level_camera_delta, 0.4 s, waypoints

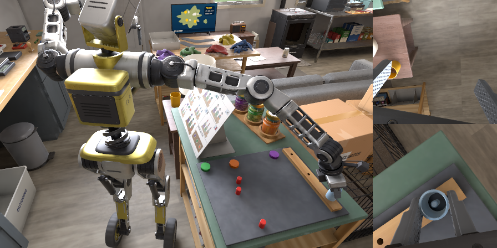R 544 673 469, 45 89 -7, -16 0 -99, 33. L -302 374 1177, 0 100 0, -99 0 11, 110. Base. Camera 1530, 0 62 78, 100 -1 0

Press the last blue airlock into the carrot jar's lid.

R495472517500498500467 L500500500 B500500500
